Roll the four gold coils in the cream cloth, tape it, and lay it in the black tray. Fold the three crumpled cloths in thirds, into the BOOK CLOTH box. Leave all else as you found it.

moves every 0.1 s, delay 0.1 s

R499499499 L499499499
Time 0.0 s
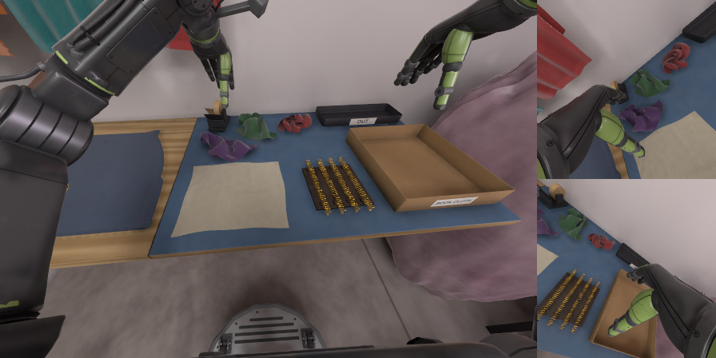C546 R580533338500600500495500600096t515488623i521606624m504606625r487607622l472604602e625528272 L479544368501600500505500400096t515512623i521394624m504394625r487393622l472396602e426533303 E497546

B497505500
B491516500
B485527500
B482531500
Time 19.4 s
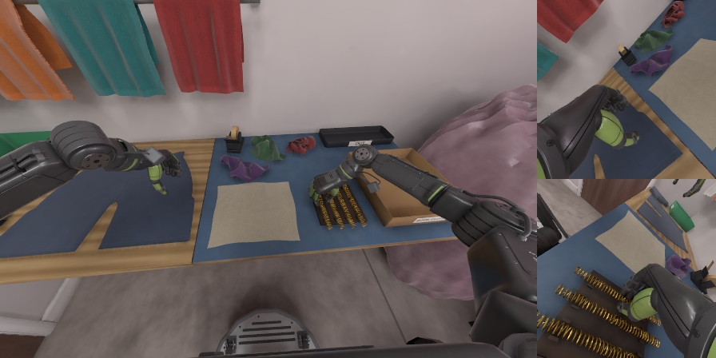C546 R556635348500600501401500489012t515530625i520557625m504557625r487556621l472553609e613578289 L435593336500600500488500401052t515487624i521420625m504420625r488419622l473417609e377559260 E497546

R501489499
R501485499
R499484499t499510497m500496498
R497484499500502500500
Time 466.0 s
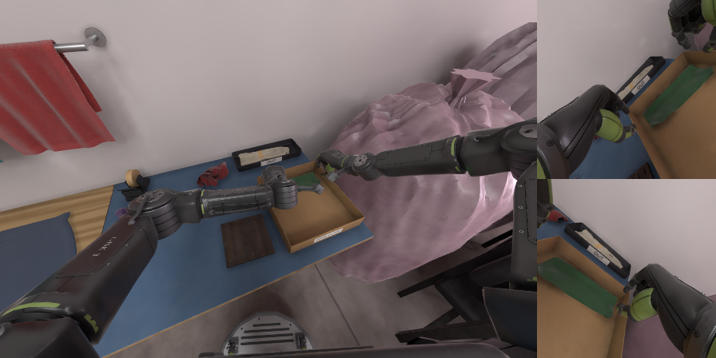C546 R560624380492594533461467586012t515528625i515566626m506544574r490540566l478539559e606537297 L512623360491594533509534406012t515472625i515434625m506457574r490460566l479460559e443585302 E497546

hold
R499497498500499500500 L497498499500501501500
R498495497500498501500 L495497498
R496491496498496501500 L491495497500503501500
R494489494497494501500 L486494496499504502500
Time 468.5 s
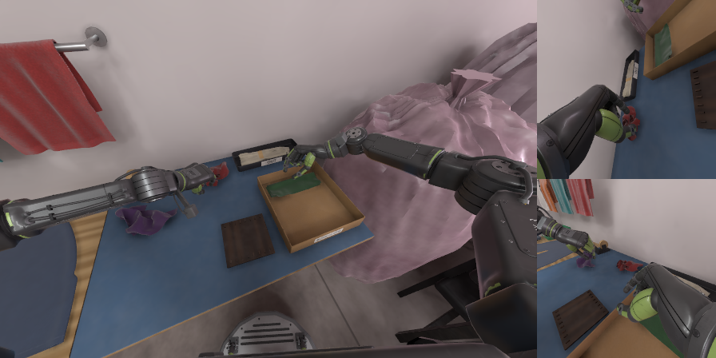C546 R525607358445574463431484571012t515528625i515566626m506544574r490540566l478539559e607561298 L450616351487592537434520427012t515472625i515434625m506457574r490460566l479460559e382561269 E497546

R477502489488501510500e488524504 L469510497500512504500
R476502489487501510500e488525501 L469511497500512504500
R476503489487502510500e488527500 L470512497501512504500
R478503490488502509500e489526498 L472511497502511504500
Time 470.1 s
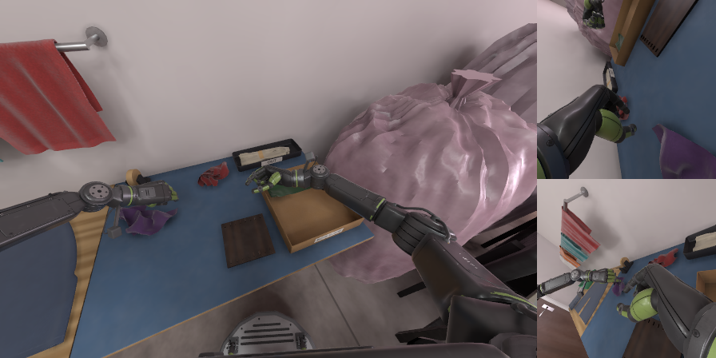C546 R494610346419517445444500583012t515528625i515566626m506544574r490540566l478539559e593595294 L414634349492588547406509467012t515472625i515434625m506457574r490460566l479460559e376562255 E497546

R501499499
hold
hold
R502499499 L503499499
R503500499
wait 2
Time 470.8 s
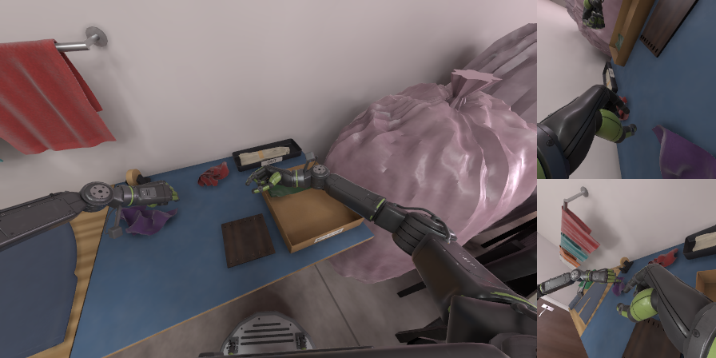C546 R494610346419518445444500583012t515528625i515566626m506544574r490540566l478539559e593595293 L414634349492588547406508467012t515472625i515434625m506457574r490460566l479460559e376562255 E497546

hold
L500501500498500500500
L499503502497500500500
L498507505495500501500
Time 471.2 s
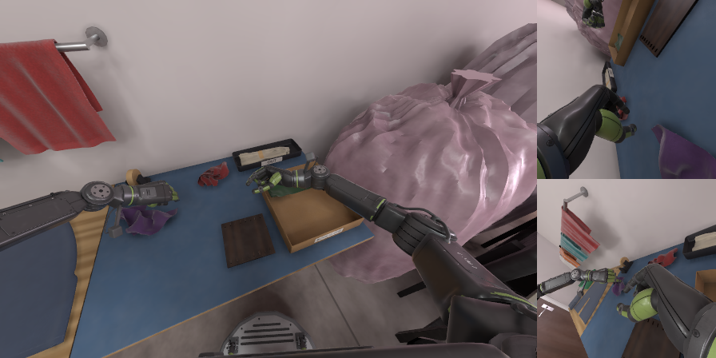C546 R494610346419518445444500583012t515528625i515566626m506544574r490540566l478539559e593595294 L414635350492589545406508467012t515472625i515434625m506457574r490460566l479460559e376562256 E497546

L497510506493500502500
L497512507492499502500
L496512507493499501500
L496511506493499501500
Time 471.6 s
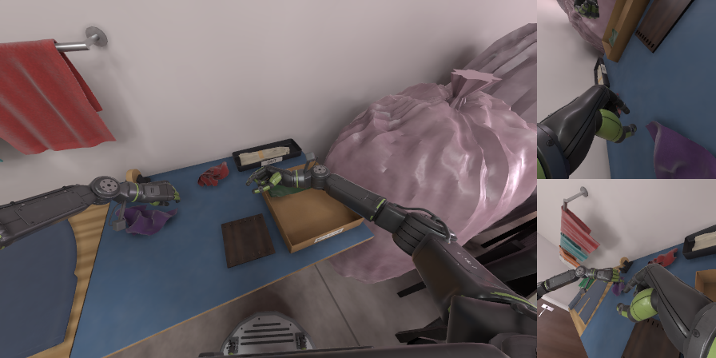C546 R494610346419518445444500583012t515528625i515566626m506544574r490540566l478539559e593595293 L412640352490593536406503466012t515472625i515434625m506457574r490460566l479460559e379563262 E497546

L496511506493499501500
L496511507492499502500
L497511507493500502500
L498508505495500501500
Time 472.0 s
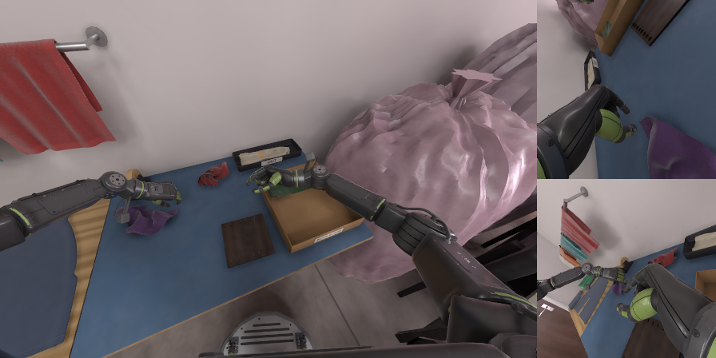C546 R494610346419518445444500583012t515528625i515566626m506544574r490540566l478539559e593595293 L410646355488596525406497465012t515472625i515434625m506457574r490460566l479460559e383566269 E497546

L498505503496499501500
L499501501
hold
hold
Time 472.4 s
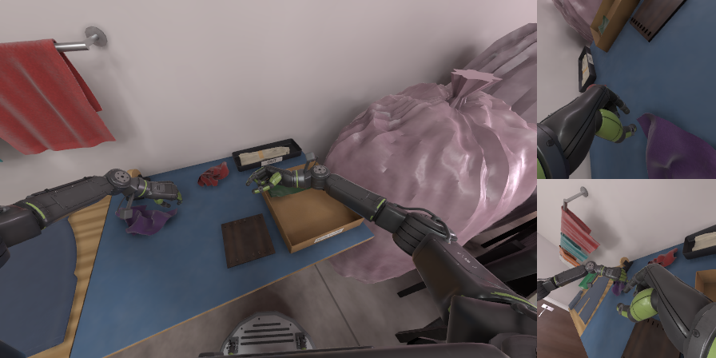C546 R494610346419518445444500583012t515528625i515566626m506544574r490540566l478539559e593595293 L409648356487597520407495465012t515472625i515434625m506457574r490460566l479460559e386568273 E497546

hold
L501499499
L501501499
L501503498
L501504498
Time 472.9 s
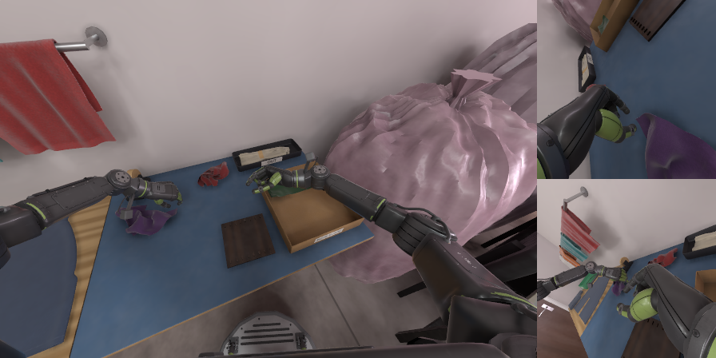C546 R494610346419518445444500583012t515528625i515566626m506544574r490540566l478539559e593595293 L409649356487597521407495465012t515472625i515434625m506457574r490460566l479460559e386568273 E497546

L501504498
L502504498
L502504498
L501504498
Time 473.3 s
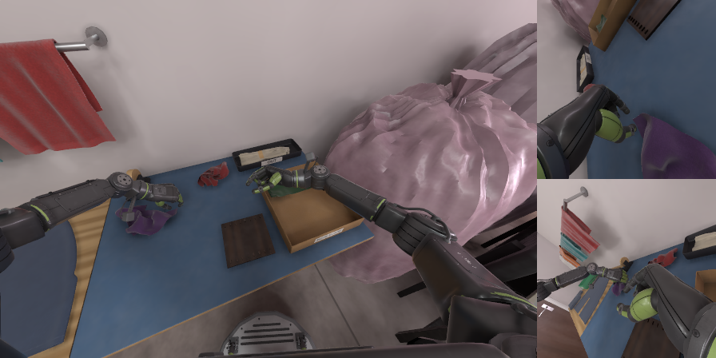C546 R494610346419518445444500583012t515528625i515566626m506544574r490540566l478539559e593595293 L409651356487597521407495465012t515472625i515434625m506457574r490460566l479460559e387569273 E497546

L501505498
L502504498
L502504498
L501502498
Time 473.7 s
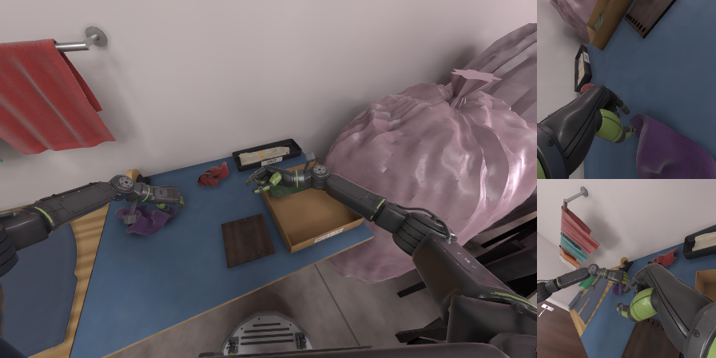C546 R494610346419518445444500583012t515528625i515566626m506544574r490540566l478539559e593595293 L410654355487597521407495464012t515472625i515434625m506457574r490460566l479460559e387571273 E497546

L501501498e502499503
L501501499
hold
L501501499
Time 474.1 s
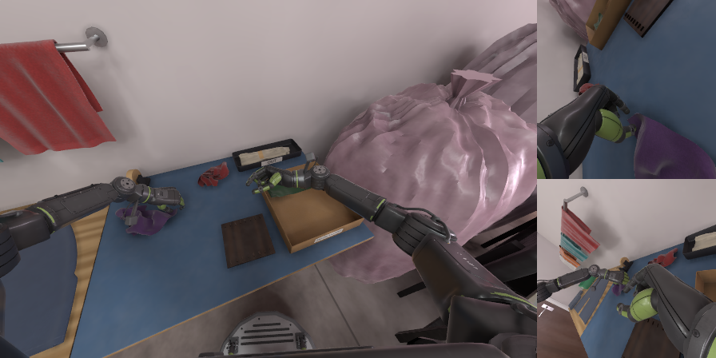C546 R494611346419518445444500583012t515528625i515566626m506544574r490540566l478539559e593595293 L410655355487597521407495465012t515472625i515434625m506457574r490460566l479460559e388571274 E497546

L501501499
L501501499
L501498499
hold
hold
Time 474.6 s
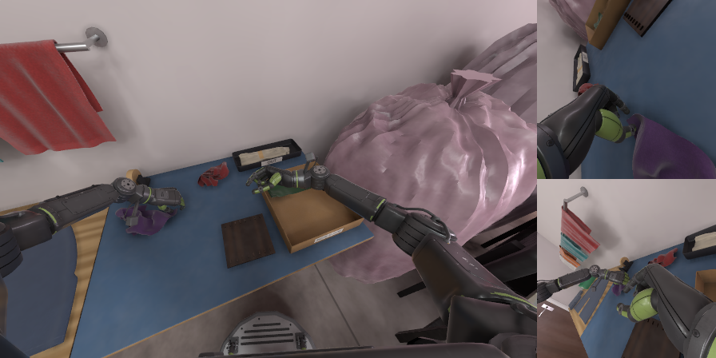C546 R494611346419518445444500583012t515528625i515566626m506544574r490540566l478539559e593595293 L410656355487597521407495465012t515472625i515435625m506457574r490460566l479460559e388571274 E497546

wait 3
L501499499t500494500i500504501
hold
Lt500494500i501505500
L500500499t500495500i501508500
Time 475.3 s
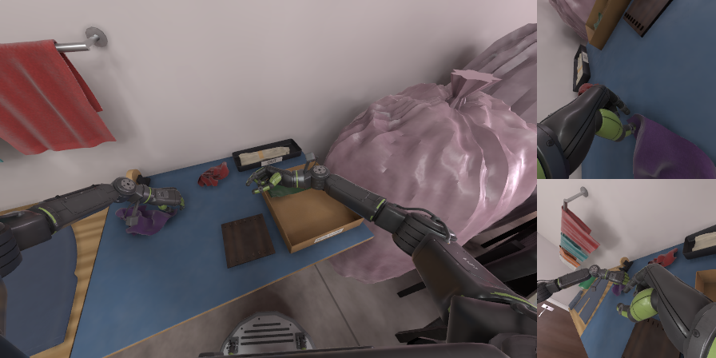C546 R494611346419518445444500583012t515528625i515566626m506544574r490540566l478539559e593595293 L410656355487597521407495465007t515468625i515436626m506457574r490460566l479460559e388571274 E497546

Lt500495500i501508500
Lt500495500i501508500
Lt500495500i501509499
Lt500495500i502509498
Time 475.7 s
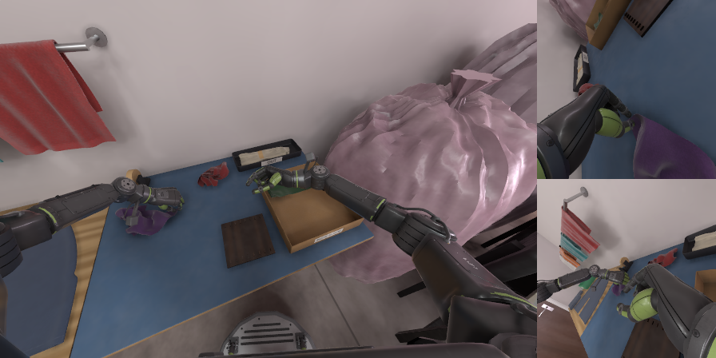C546 R494611346419518445444500583012t515528625i515566626m506544574r490540566l478539559e592595293 L410656355487597521407495464000t515462625i516443627m506457574r490460566l479460559e388571274 E497546

Lt500493500i501508498
Lt500492499i501505499
Li500502500
Lt501490496i501508497r500500499
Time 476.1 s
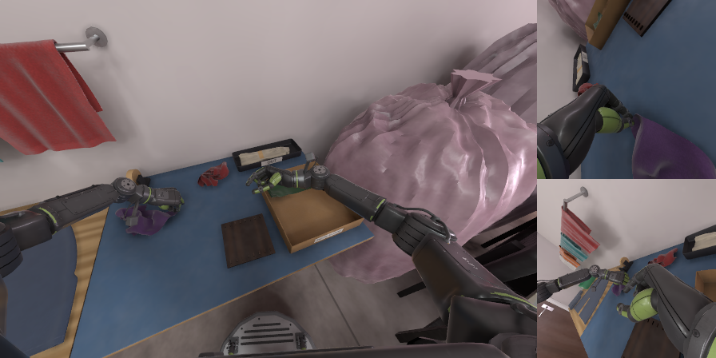C546 R494611346419518445444500583012t515528625i515566626m506544574r490540566l478539559e592595293 L410656355487597521407495465000t515460626i517449626m506457574r490460566l479460559e388571274 E497546

Lt502482494i503517494m500500497r500500497l500500498
Lt502481493i503518492l501500497
Li503517493m500500497r500500497
Lt502483494i502514494m500500497r500500497l501499498
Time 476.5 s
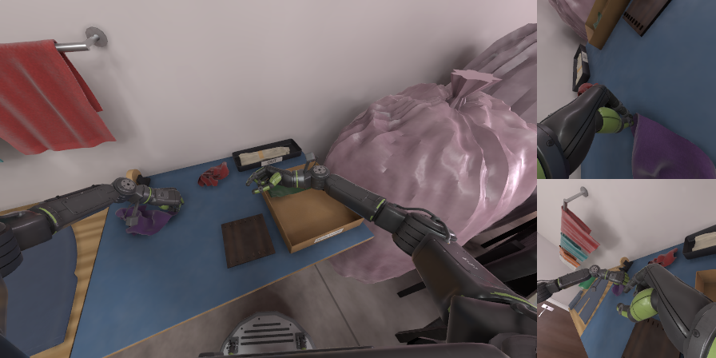C546 R494611346419518445444500583012t515528625i515566626m506544574r490540566l478539559e593595293 L410656355487597521407495465000t514459625i517450625m506457571r490460564l479460558e388571274 E497546

Lt502486495i501513495m500500497r500500497l500500498
Lt502484495i498513495m500500497r500500497l500500498
Lt505486495i497508496m500500497r500499497l500500498
Lt507485495i501512494m500500497r500499497l500499498
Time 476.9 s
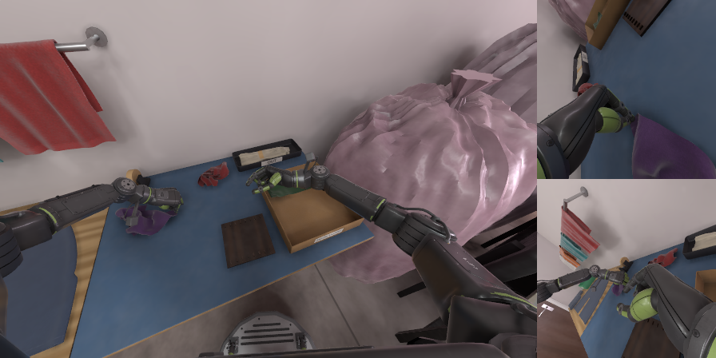C546 R494611346419518445444500583012t515528625i515566626m506544574r490540566l478539559e593595293 L410656355487597521407495465000t509454624i519456623m506457568r490460560l479460555e388571274 E497546

Lt509483494i503513493m500500497l500499498
Lm500500497r500499498l500499498
Li502512494m500500497l500499498
Lm500500497r500499499
Lt509490497i501505498m500500497r500498499
Lt507499499i500498501m500500497
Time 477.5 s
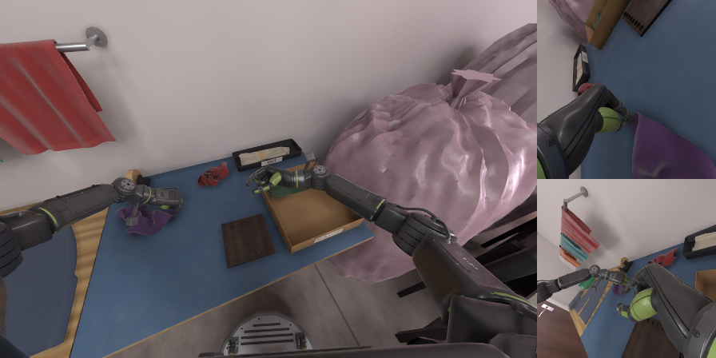C546 R494611346419518445444500583012t515528625i515566626m506544574r490540566l478539559e593595293 L410656355487597521407495465000t508453623i519456623m506455565r490458556l478458551e388571274 E497546

L500496498i500501500m500501501r500500502l501501502
L500493498t508490497i501508496m500501503
L500489498t508483495i502514493m500500502
L500486497m500500499r499500499l500500499
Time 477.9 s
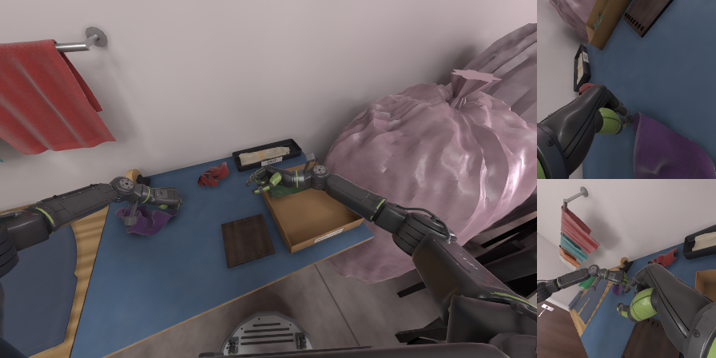C546 R494611346419518445444500583012t515528625i515566626m506544574r490540566l478539559e593595293 L409654355487597521407495464000t508453623i519456623m506456566r490458558l479459553e387571274 E497546

L499484496m500500498r499499498l500499499
L499484496t507497499i501500500m500500497r500499498l500499498
L500486497t507502500i500495502m500501499r500499500l501500500
L500488498m500501502r500501503l501501503
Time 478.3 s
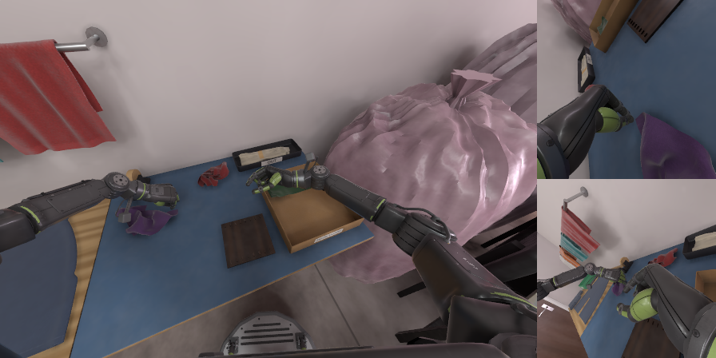C546 R494611346419518445444500583012t515528625i515566626m506544574r490540566l478539559e593595293 L409648354487597521407495465000t508453623i519456623m506455564r490457556l478458551e385567271 E497546

L500492499t506501500i500497501m500501505r500502505l501502504
L501496499501500500500t505503501i500495502m500501505l500501504
Lt505499500i501498501m500501505r500501504l500501503
Lt505499500m500500502r500500501l500500501
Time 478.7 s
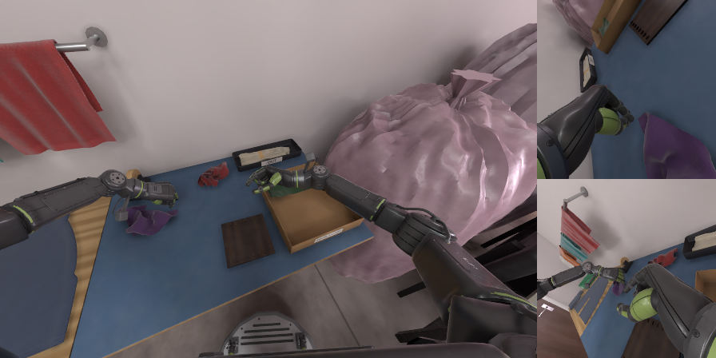C546 R494611346419518445444500583012t515528625i515566626m506544574r490540566l478539559e593595293 L408646354487597521407495464000t508454622i519454624m506456569r490459561l479460556e384566270 E497546

Li502498501m500500499
L502499497499501501500t504503501i501496502m500500499
L503499495499503502500t504512502i500489503m500500502r500500502l500500501
L506498491498506505500t503519502i499481503m500500504l501501503
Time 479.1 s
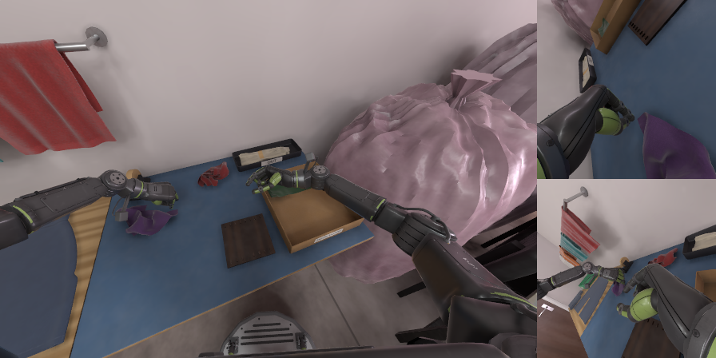C546 R494611346419518445444500583012t515528625i515566626m506544574r490540566l478539559e593595293 L409646353486597521406494466000t509454622i520454624m506457569r490459562l478460556e384566270 E497546

L507498486497508507500t503520501i499478503m500500504
L509499484496510509500t502512500i499484500r500500502l500500502
L509500484495511510500t501505500i499493499l500500501e503490507
L508499486495511510500i498499499
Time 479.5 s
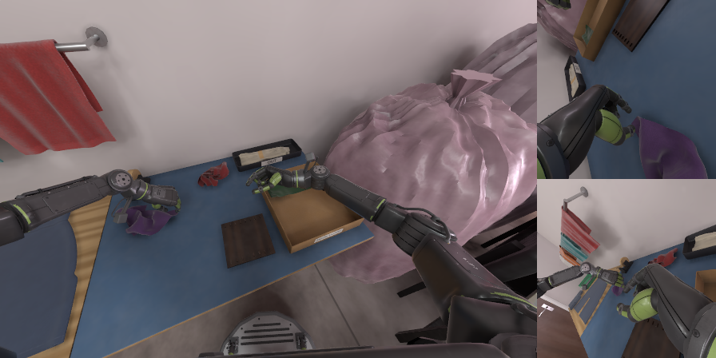C546 R494611346419518445444500583012t515528625i515566626m506544574r490540566l478539559e593595293 L411646348478596519404482478015t513474623i519432627m506457574r490459565l479461559e384563270 E497546

L506499489496511510500t501500500r500501501
L505500491496511511500t501499500i498501499
L504500495496510511500i498501499
L503502497496509512500
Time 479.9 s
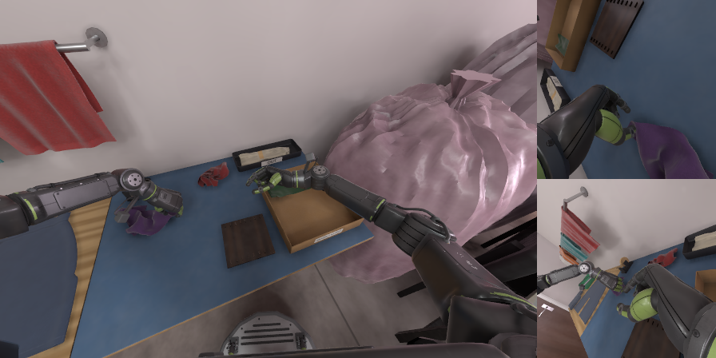C546 R494611346419518445444500583012t515528625i515566626m506544574r490540566l478539559e592595293 L413647343466592517406466496014t514474624i517433626m506457574r490460566l479461560e385560274 E497546

L502504498497509512500t501499501
L501506499499509512500i499500500
L499508498500508512500
L499507499500506510500
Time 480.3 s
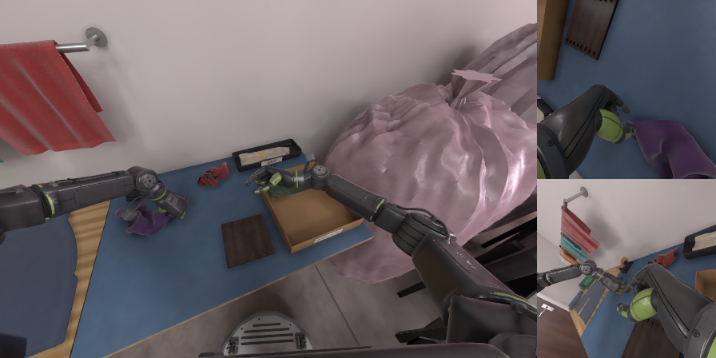C546 R494611346419518445444500583012t515528625i515566626m506544574r490540566l478539559e592595293 L412649343452585520414450509013t515473625i516433625m506457574r490460566l479461560e389559279 E497546

L500504499500504506500e507499509
L501502499500502503500e505498506
hold
hold
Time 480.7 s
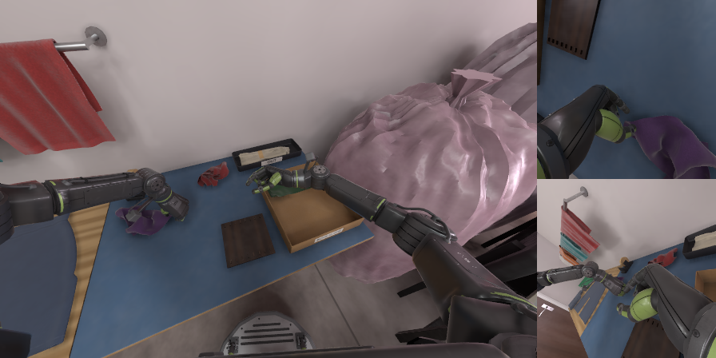C546 R494611346419518445444500583012t515528625i515566626m506544574r490540566l478539559e593595293 L412651343446581522419443513013t515473625i515433625m506457574r490460566l479461560e391558282 E497546

hold
L499499499
L497499499
L494499500
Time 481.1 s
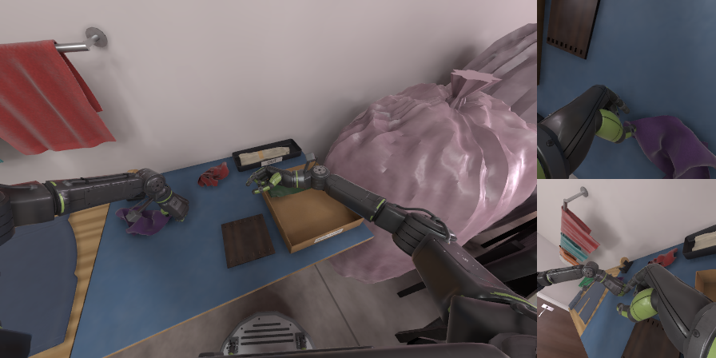C546 R494611346419518445444500583012t515528625i515566626m506544574r490540566l478539559e592595293 L411652343446581522419443513013t515473625i515433625m506457574r490460566l479461560e391558282 E497546

L493499500
L493499500501500500500
L493500500
L494500500
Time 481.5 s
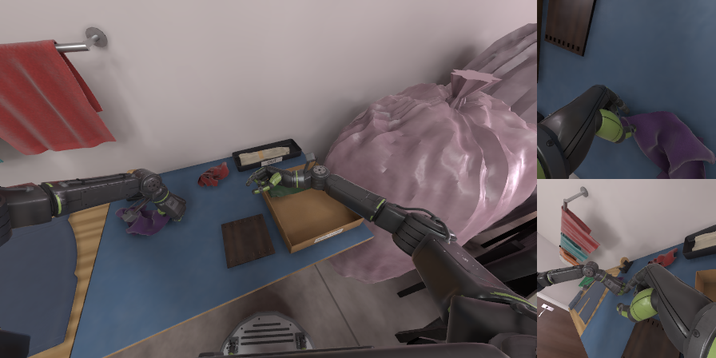C546 R494611346419518445444500583012t515528625i515566626m506544574r490540566l478539559e592595293 L408652344446581523419443513013t515473625i515433625m506457574r490460566l479461560e391559281 E497546

L496499500
hold
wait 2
Lt500494500i500504500
hold
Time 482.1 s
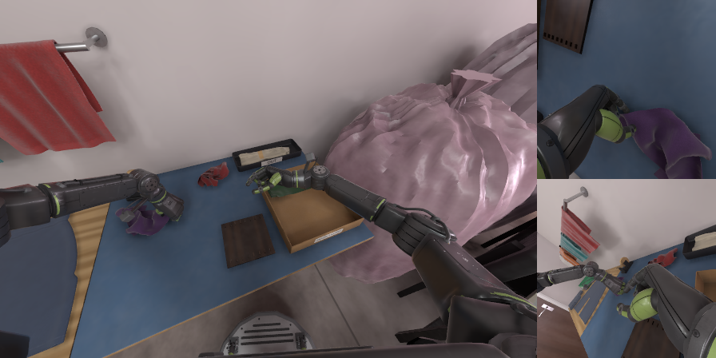C546 R494611346419518445444500583012t515528625i515566626m506544574r490540566l478539559e592595293 L406652344446581523419443513013t515473625i515433625m506457574r490460566l479461560e390559280 E497546

Lt500494500i500505500
Lt500495500i500505500
Lt500495500i500505500
Lt500495500i500505500
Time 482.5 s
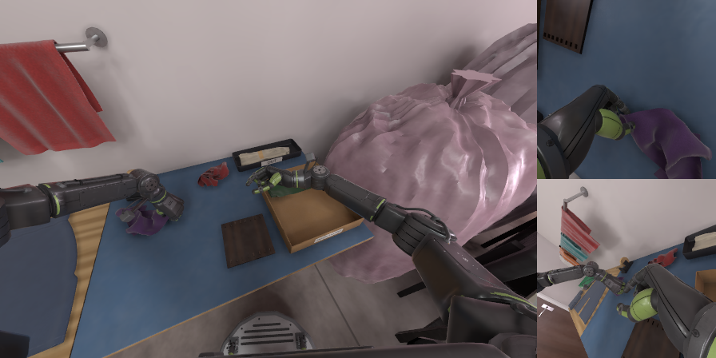C546 R494611346419518445444500583012t515528625i515566626m506544574r490540566l478539559e592595293 L406652344446581523419443513004t515466625i515438625m506457574r490460566l479461560e390559280 E497546

Lt500495500i501505500
Lt500495500i501505500
Lt500494500i501505500
Lt500494500i500505500
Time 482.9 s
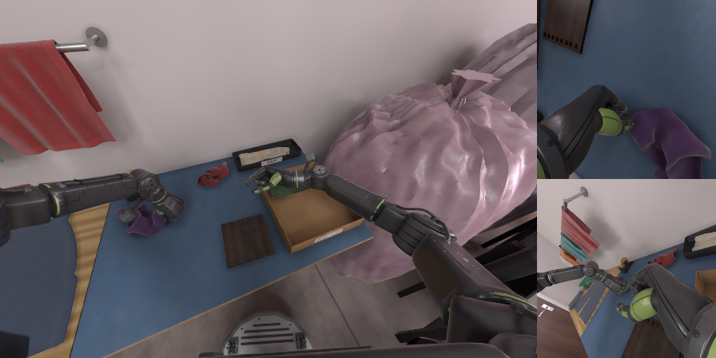C546 R494611346419518445444500583012t515528625i515566626m506544574r490540566l478539559e592595293 L406652344446581523419443513000t515460625i516444626m506457574r490460566l479461560e390559280 E497546

Lt500493499i500506499
Li501507498
Lt501491498i501506498
Lt501484495i502513496m500500498r500500498l500500499
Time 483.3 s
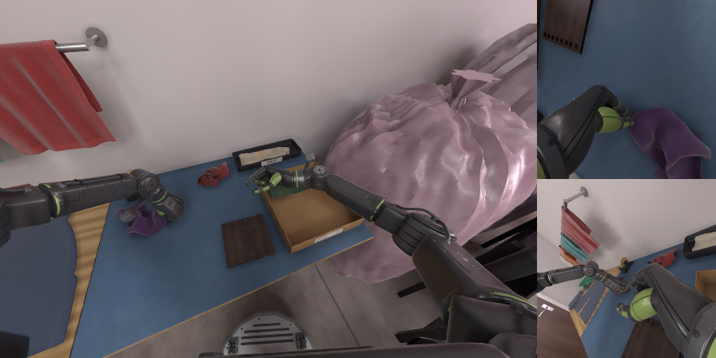C546 R494611346419518445444500583012t515528625i515566626m506544574r490540566l478539559e592595293 L406652344446581523419443513000t515459626i516445626m506457574r490460566l479461560e390559280 E497546

Lt502478493i503519493m500500497r500500497l501500497
Lt502477491i504522491m500500497r500500497
Lm500500497r500500497l501499497
Lm500500497r500500497l501500497
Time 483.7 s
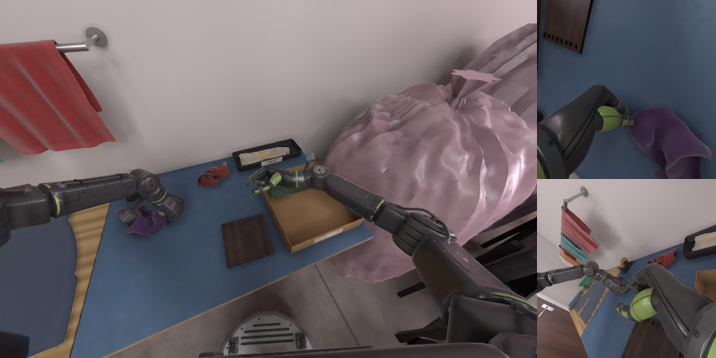C546 R494611346419518445444500583012t515528625i515566626m506544574r490540566l478539559e592595293 L407652344446581523419443513000t515457626i516446626m506456571r490460563l479461557e390559280 E497546

Lm500500497r500500497l500500498
Lm500500497r500500497l500500498
Lm500500497r500500497l500500498
Lm500500497l500499498
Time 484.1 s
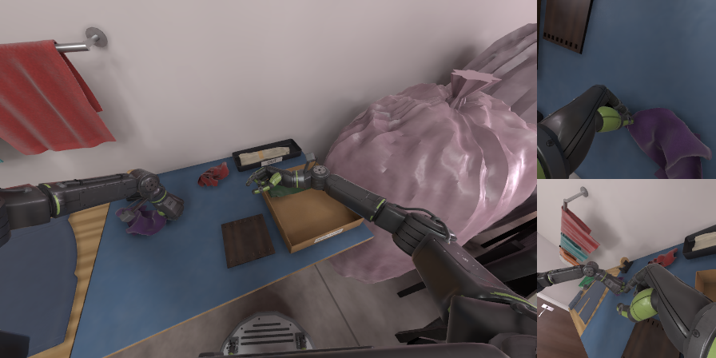C546 R494611346419518445444500583012t515528625i515566626m506544574r490540566l478539559e592595293 L406652344446581523419443513000t515456625i516446626m506456568r490460560l479461554e390559280 E497546

Lm500500497r500499498l500499498
hold
Lm500499498l500499499
Lr499499499l500499499
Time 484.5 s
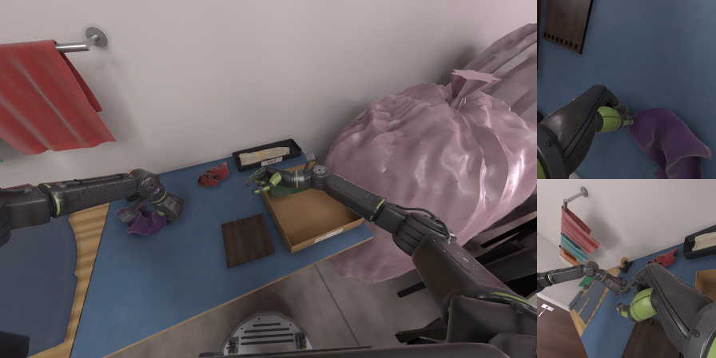C546 R494611346419518445444500583012t515528625i515566626m506544574r490540566l478539559e592595293 L406652344446581523419443513000t515456625i516446626m506456564r491459557l479460552e390559280 E497546

hold
Lr499499499l500499499
Lr500498499
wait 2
L500497499
L499494499500500499500
L497490499501499498500
L495486498501498497500
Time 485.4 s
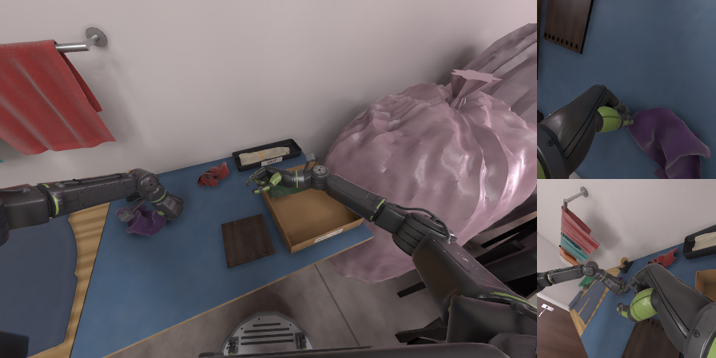C546 R494611346419518445444500583012t515528625i515566626m506544574r490540566l478539559e592595293 L406651344447582523419443513000t515456625i516446626m506455563r490457556l478458550e390559280 E497546

L493481498501497495500
L492477498501497494500
L491472497502497493500
L490468497502496492500
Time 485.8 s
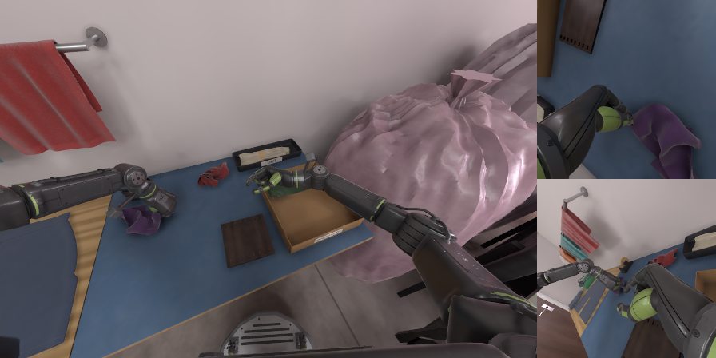C546 R494611346419518445444500583012t515528625i515566626m506544574r490540566l478539559e593595293 L403644344452585522415449509000t515456625i516446626m506455563r490457556l478458550e386557275 E497546

L491466497502496492500e490490485
L492463498503496491500e490490485
L495463499503496492500e493490485
L497463499502496493500
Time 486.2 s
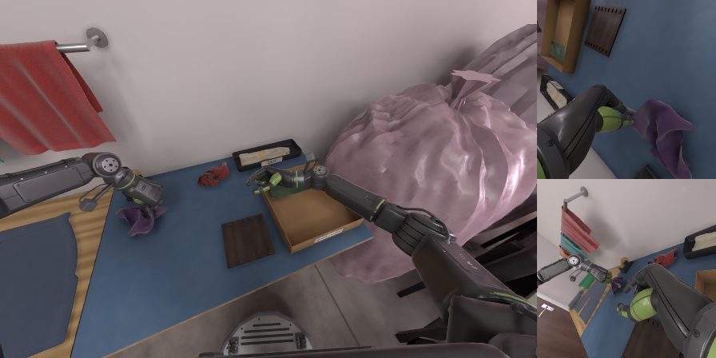C546 R494611346419518445444500583012t515528625i515566626m506544574r490540566l478539559e593595293 L400630343461589523408460502000t515457625i517446626m506455563r490457556l478458550e381553267 E497546

L500461499503496493500
L501460498503496493500
L502460498503497493500
L503460499504497493500
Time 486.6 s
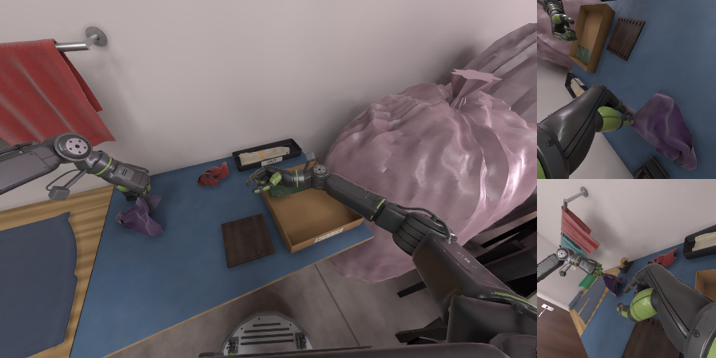C546 R494610346419518445444500583012t515528625i515566626m506544574r490540566l478539559e593595293 L399614343470592525405470495000t515457625i517446626m506455563r490457556l478458550e378549261 E497546

L504459499504497494500
L505459498504498495500e498491493
L507461497504498495500e498491492
L507463497504497495500e498494492
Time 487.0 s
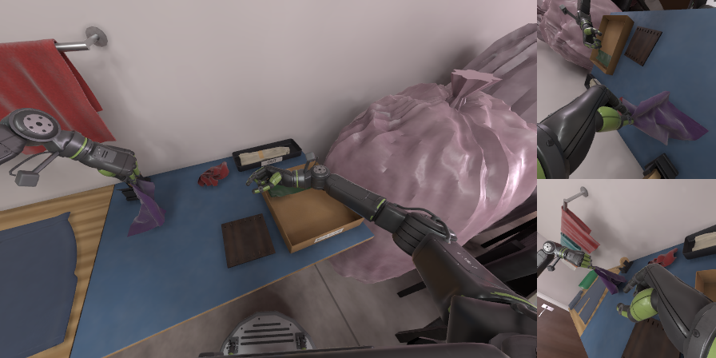C546 R494610346419518445444500583012t515528625i515566626m506544574r490540566l478539559e593595293 L400597342478593530403480491000t516457625i517446626m506455563r490457556l478458550e376546256 E497546

L507464498504497495500e499494495
L508466498504497495500
L511468498504497495500
L515471498503497496500
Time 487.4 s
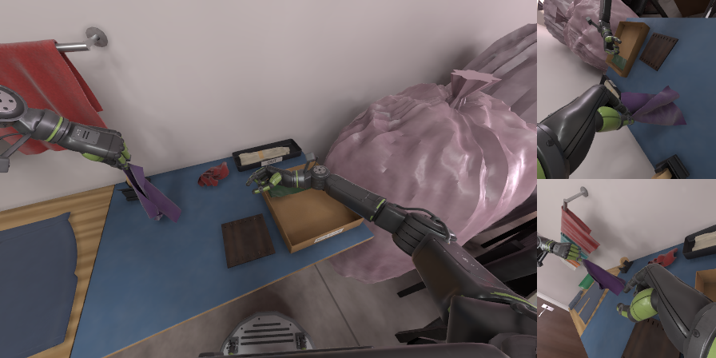C546 R494611346419518445444500583012t515528625i515566626m506544574r490540566l478539559e593595293 L403582342483592535402488485000t516457625i517446626m506455563r490457556l478458550e375544253 E497546

L521472497503497496500
L527472497503496496500
L532473497503496496500
L535476498503497497500
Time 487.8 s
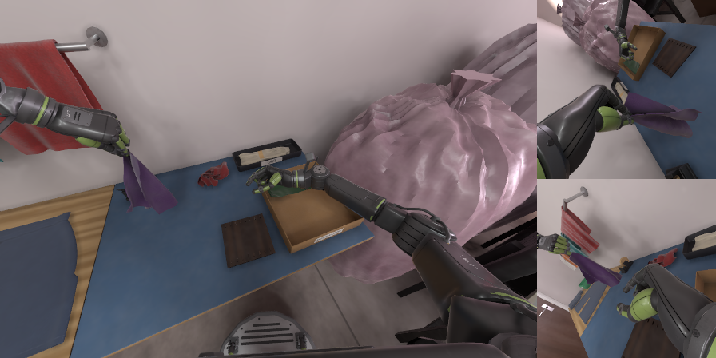C546 R494611346419518445444500583012t515528625i515566626m506544574r490540566l478539559e593595293 L412570341487592538402495480000t516457625i517446626m506455563r490457556l478458550e375542252 E497546

L536480498502498497500
L536484498502499498500e505489509
L536487499501499499500
L536489499
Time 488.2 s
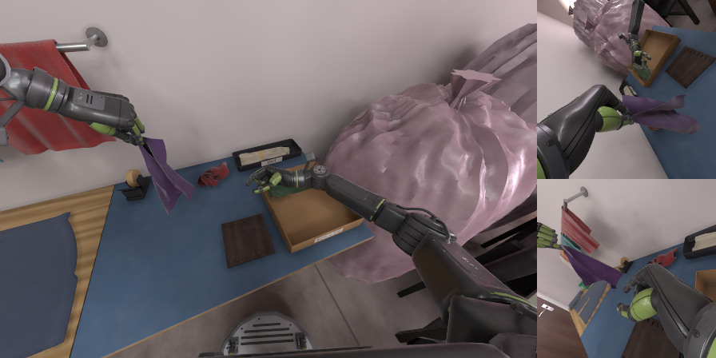C546 R494611346419518445444500583012t515528625i515566626m506544574r490540566l478539559e593595293 L427561341490591541403499476000t516457625i517446626m506455563r490457556l478458550e377539254 E497546

L534492499
L532493499
L529494499
L526496499
